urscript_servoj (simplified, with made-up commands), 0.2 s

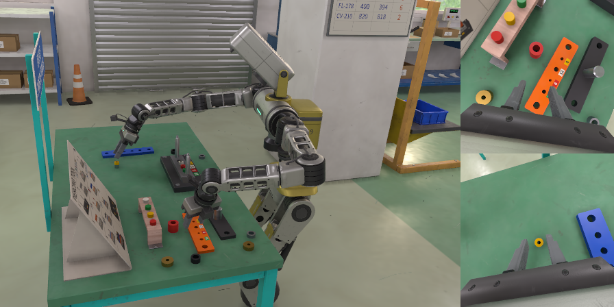R joints 75 22 -75 56 -118 62 24, 682 -164 67, 49 9 -87, 18 -98 0, 36. L joints 93 90 -101 98 -69 68 -60, 395 418 84, 19 -38 -90, -89 -46 0, 46. Torso joints 416. Base. Camera 505 1632 861, -16 -90 -40, -99 15 6
right: servoj([1.3156, 0.3917, -1.3068, 0.9771, -2.0624, 1.0861, 0.4244])
right: rq_move(172)
left: servoj([1.6145, 1.5701, -1.7686, 1.7158, -1.2036, 1.1785, -1.0515])
left: rq_move(148)
set_torso([0.416])
set_base([0.000, 0.000, 0.0000])

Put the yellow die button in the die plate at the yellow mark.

right: servoj([1.3157, 0.3912, -1.3069, 0.9760, -2.0624, 1.0859, 0.4241])
left: servoj([1.5569, 1.5752, -1.7795, 1.4905, -1.0646, 1.1803, -1.2999])
set_base([0.000, 0.000, 0.0003])
